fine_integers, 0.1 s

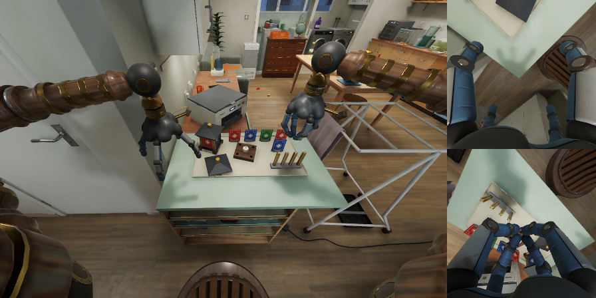R 621 -274 327, 0 0 -100, 0 100 0, 12, tips 0 -18 176, 13 0 175, 0 14 175, -13 0 175. L 516 232 296, 0 0 -100, 0 -100 0, 195, tips 0 110 179, 110 0 179, 0 -110 179, -110 0 179. Base. Camera 119 4 728, 71 3 -71, 5 -100 0
62064,-27400,32717,12,-31376,-9,1221,0,-1825,17583,1342,-23,17489,2,1357,17497,-1338,-23,17487,51640,23171,29597,-31401,8,57,19540,0,10973,17885,10978,3,17882,-1,-10966,17888,-10981,3,17879,0,0,0

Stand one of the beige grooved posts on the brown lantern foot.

61924,-27436,32800,6,-31384,10,2379,0,-2194,17836,2242,-23,17889,2,2257,17897,-2238,-23,17887,51508,23156,29660,-31408,13,44,19540,0,10973,17885,10978,3,17882,-1,-10966,17888,-10982,3,17879,1967,-241,881
